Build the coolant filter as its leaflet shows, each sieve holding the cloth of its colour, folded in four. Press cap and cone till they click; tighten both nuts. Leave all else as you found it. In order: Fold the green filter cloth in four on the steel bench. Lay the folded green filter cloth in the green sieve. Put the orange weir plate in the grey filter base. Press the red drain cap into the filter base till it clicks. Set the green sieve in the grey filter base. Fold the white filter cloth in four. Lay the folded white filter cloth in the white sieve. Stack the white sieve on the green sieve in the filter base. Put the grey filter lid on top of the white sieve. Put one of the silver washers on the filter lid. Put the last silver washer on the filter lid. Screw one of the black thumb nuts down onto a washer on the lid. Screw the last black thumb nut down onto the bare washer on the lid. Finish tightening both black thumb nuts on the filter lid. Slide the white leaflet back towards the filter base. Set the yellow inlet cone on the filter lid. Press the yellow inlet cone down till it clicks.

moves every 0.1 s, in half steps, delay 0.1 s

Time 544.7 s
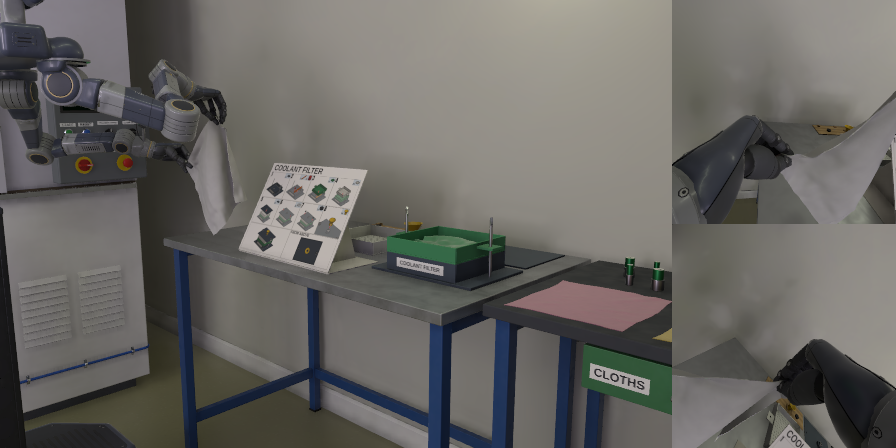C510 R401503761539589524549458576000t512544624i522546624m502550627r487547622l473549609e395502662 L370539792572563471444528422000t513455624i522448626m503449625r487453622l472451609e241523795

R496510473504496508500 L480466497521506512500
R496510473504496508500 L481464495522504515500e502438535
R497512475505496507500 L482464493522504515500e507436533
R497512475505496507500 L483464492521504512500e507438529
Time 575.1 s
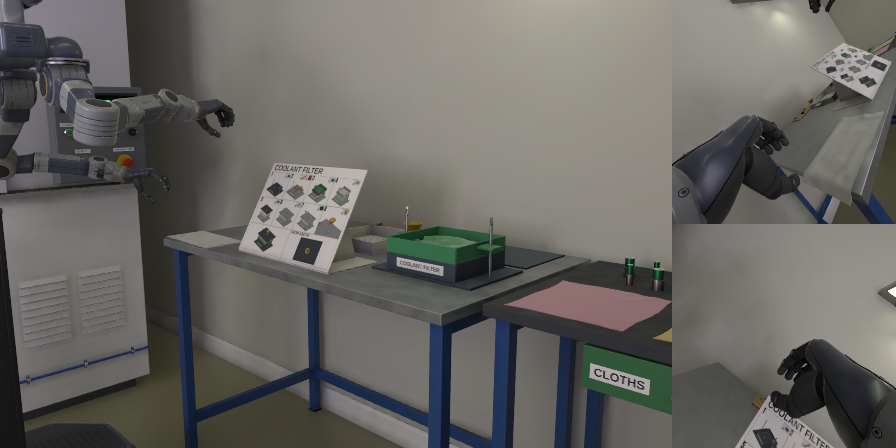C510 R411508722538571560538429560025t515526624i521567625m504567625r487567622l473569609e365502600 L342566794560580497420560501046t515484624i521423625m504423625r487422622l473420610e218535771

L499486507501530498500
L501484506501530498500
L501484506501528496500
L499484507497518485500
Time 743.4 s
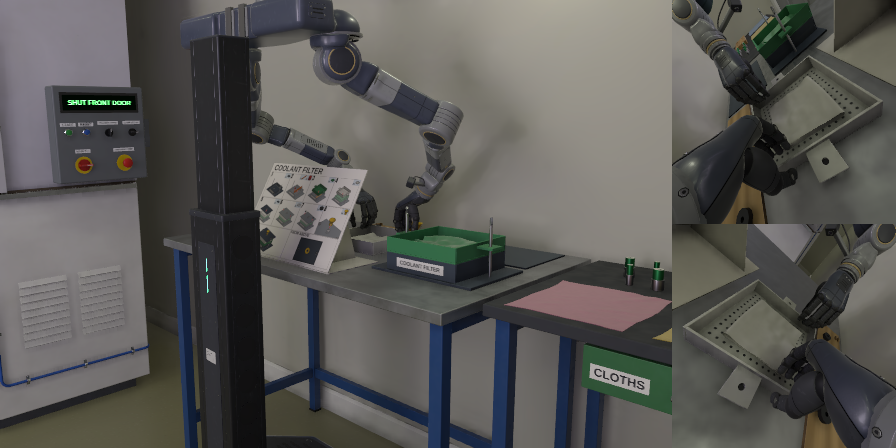C510 R553591727500600500432500574029t515525625i521569625m504569625r487569622l472571609e563505642 L517591766500600499432500573029t515475624i521431625m504431625r488431622l472429609e433508774

R498520496 L498520499
R500512497 L498510499
hold
hold
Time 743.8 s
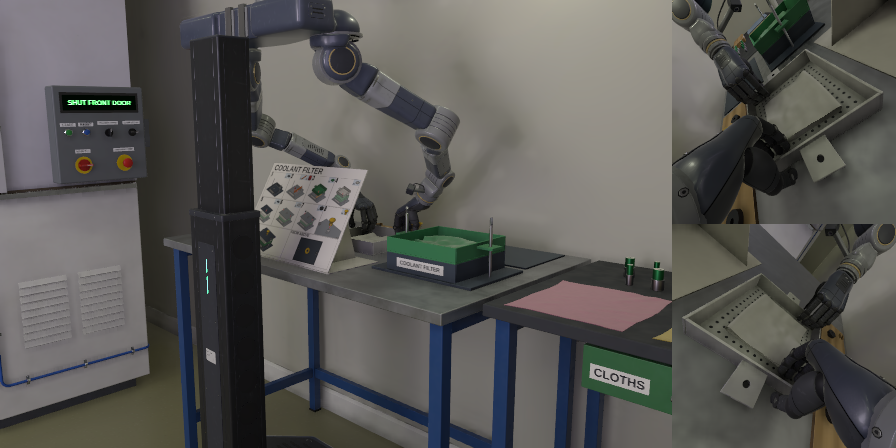C510 R553595727500600500433500574029t515525625i521569625m504569625r487569622l472571609e561508643 L517595766500600500432500573029t515475624i521431625m504431625r488431622l472429609e434511772

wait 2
R498498499
R500496500
hold
R498498499
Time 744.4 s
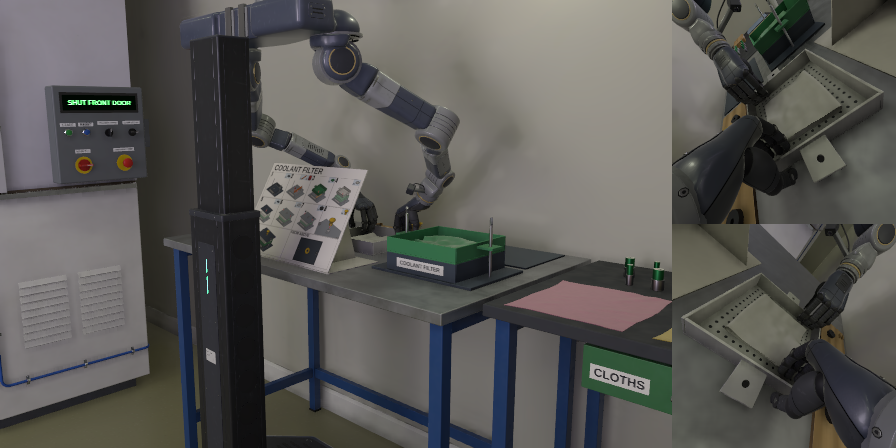C510 R553595727500600500433500574029t515525625i521569625m504569625r487569622l472571609e561508643 L517595766500600500432500573029t515475624i521431625m504431625r488431622l472429609e434511772

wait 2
Rt500507500i500496500m500495500r500494500l500495500 Lt500495500i500505500m500505500r500505500l500505500
hold
Ri500496500r500494500l500495500 Li500505500m500505500r500505500l500505500
Rt500505500i500495500m500495500r500494500l500495500 Lt500496500i500505500m500506500r500505500l500505500
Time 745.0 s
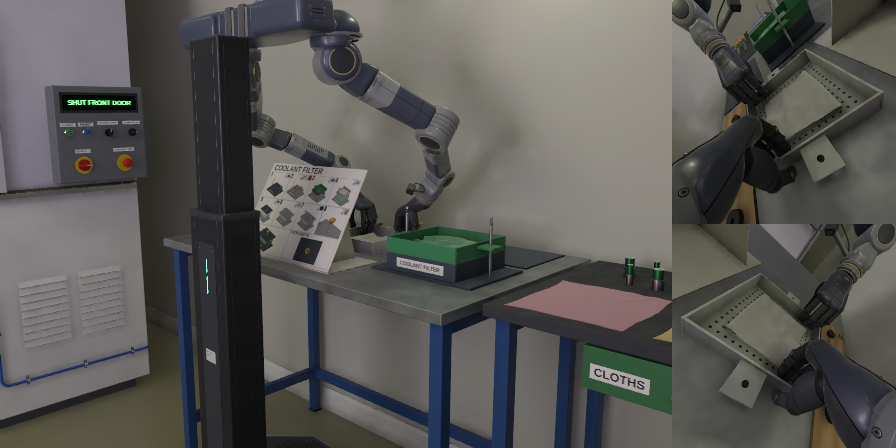C510 R553595727500600500433500574019t515531625i521565625m504564625r487564622l472567609e561508643 L517595766500600500432500573021t515471624i521435625m504435626r488435622l472433609e434511772

Rt500505500m500495500r500494500l500495500 Lt500497500i500505500m500505500r500505500l500505500
Rt500505500i500495500r500494500l500494500 Lt500497500i500505500m500506500r500505500l500505500
Rt500505500i500495500m500495500r500494500l500494500 Lt500496500i500505500m500506500r500505500l501505500
Rt500505500i500495500m500495500r500494500l500494500 Lt500496500i500505500m500506500r500505500l501505500
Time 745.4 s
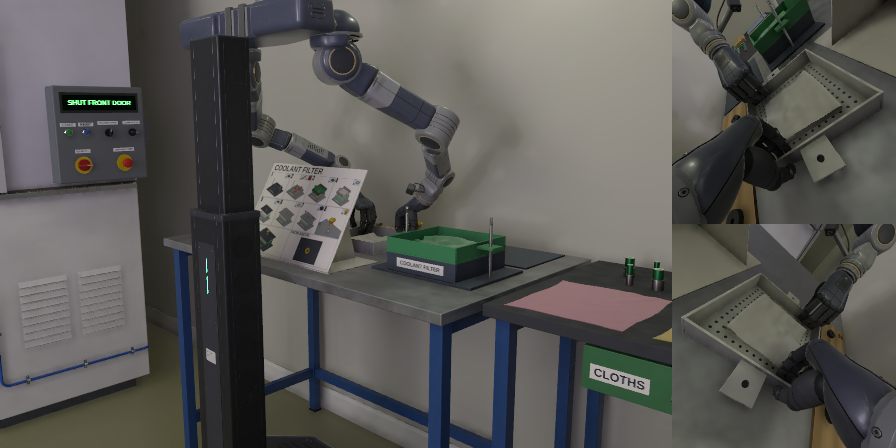C510 R553595727500600500433500574009t515536625i521560625m504559625r487557622l472561609e561508643 L517595766500600500432500573012t515468624i521441625m504442626r488441622l472439609e434511772

Rt500500499i500495500m500495500r501495500l500494500 Lt500496500i500506500m500506500r500505500l500505500
Ri500495500m500495500l500495500 Lt500496500i500506500m500505499r500505500l500505500
Rt500499499i500495500m500495500r501499499 Lt500496500i500505500m500501499r500504500l500504500
Rt500504499i500499499m500500499r500498499l500497500 Lt500496500i500501499
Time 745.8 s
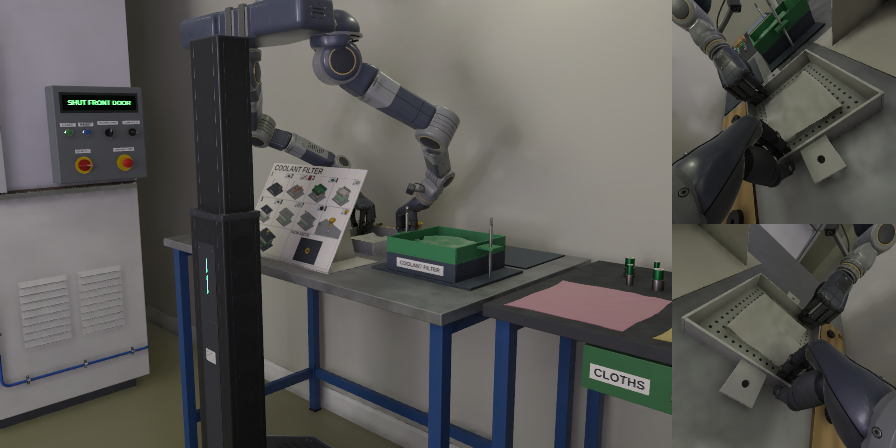C510 R553595727500600500432500574003t515536624i521554626m504553626r488553622l472553609e561508643 L517595766500600500432500574002t515463625i521447626m504447626r487447622l472446609e434511772

Rt502522492i499491495m500496497r500496498 Lt501489496i499508497m500505498r500502499l500505500
Rt505536482i498484491m500492495r500495498 Lt503473487i498517492m501510495r501505498
Rt506542475i498479489m501488494r501493497l501497499 Lt506460476i498523487m501514493r501507497
Rt506540476r501492496 Lt506458474i498523487l502503499
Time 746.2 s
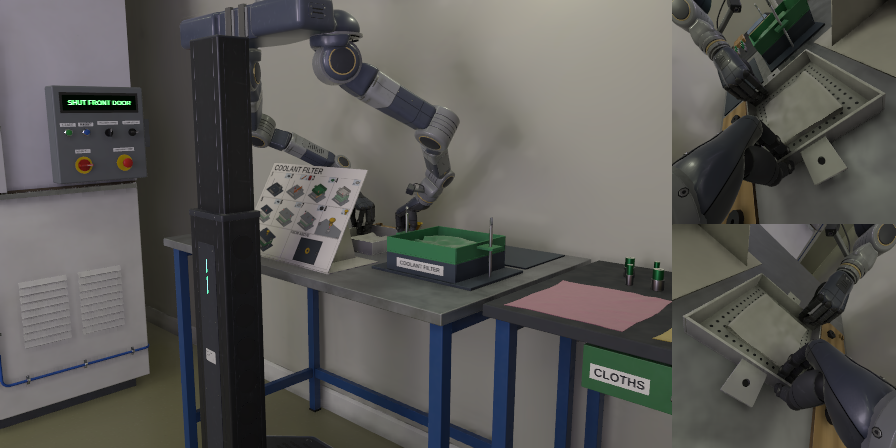C510 R553595727500600500432500573000t515540623i520553624m504553625r487553622l472553610e561508643 L517595766500600500432500574000t515463624i520450625m505449625r488448622l472449610e434511772

Lt507457474i499524487m500512494l502503499
hold
Lm498513494
Lm497513493
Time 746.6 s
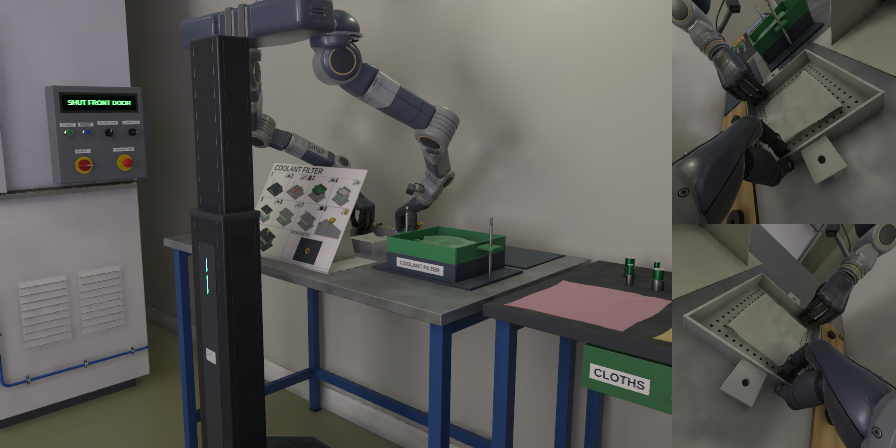C510 R553595727500600500432500573000t515540623i521552624m506553625r487552622l472552610e561508643 L517595766500600500433500574000t516462624i521449626m508449625r487449622l472449610e434511772

hold
R500496497 L498496499
R500486497 L498486499
R500478497 L498478499m500512493r501506497l503504499
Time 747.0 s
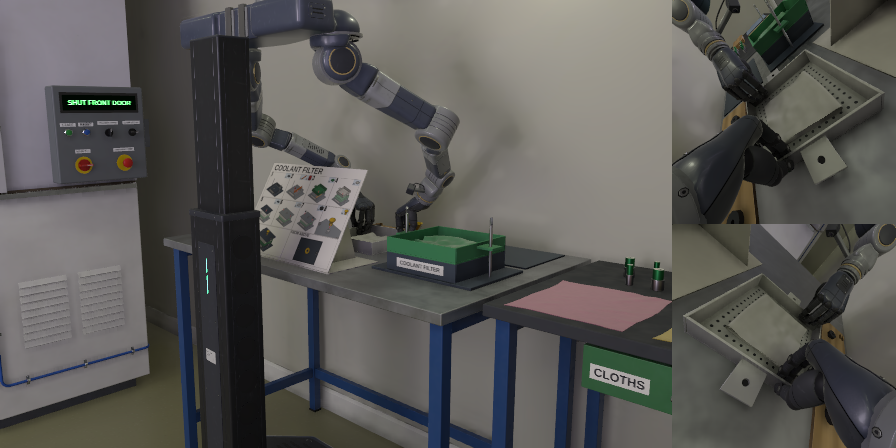C510 R553594727500600500432500573000t515540623i521552624m506553625r487552622l472552610e562508643 L517594766500600500433500574000t515462624i521449626m505449625r487449622l472449610e434510772

R498476499 L497474500
R498474499 L497474500
R500474497 L498474499
R499470494500502500500l502497499e512480494 L500470497e499482512
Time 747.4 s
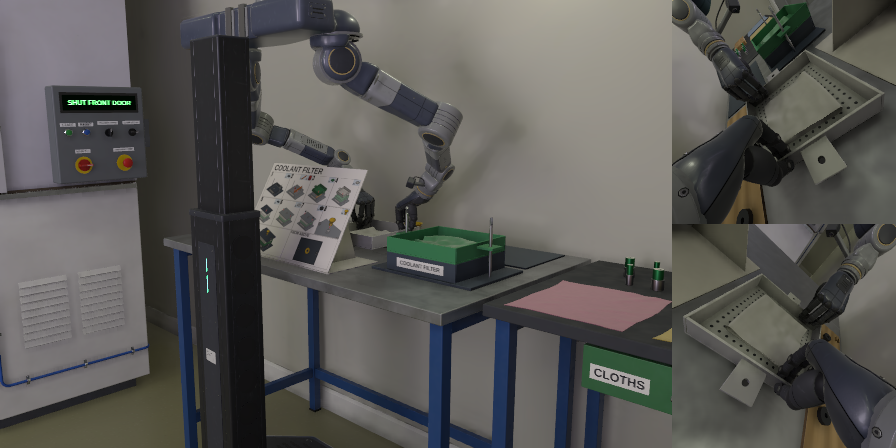C510 R553589727500600500432500573000t515540623i521552624m506553625r487552622l472552610e563505641 L517589766500600500433500574000t516462624i521449626m505449625r487449621l473450610e432508774

R503456487e518470483 L501456488e495474516
R506442479e521466473 L503442480e492470517
R504438475e518466471 L503438477e492470517
R504438475e516466472 L504438478e495470516
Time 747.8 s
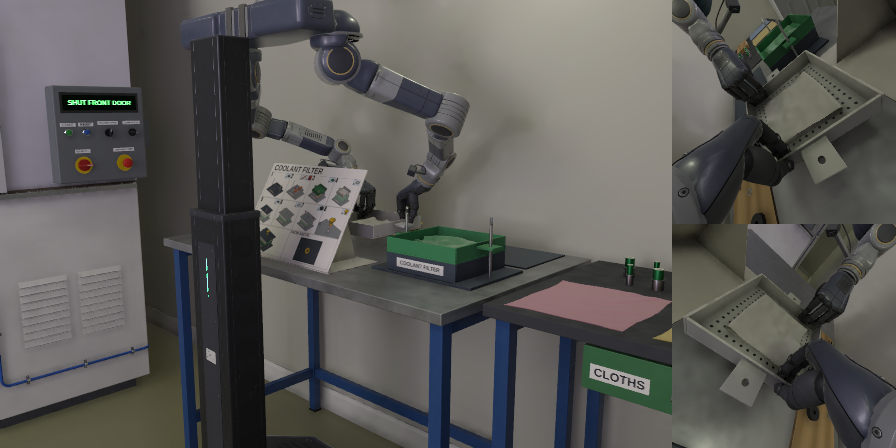C510 R554580725500600500432500573000t516540623i521552624m506553625r487552622l473552610e566500638 L518580763500600500433500574000t515462624i521449626m505449625r487449621l473450610e431504777

R504438478e514466473 L503438480e496470515
R504438478e512466474 L503436480e497470513
R504436478e511466473 L503436480e500468513
R506436476i498480490r502492496l501496498e510466475 L503438480e501468511
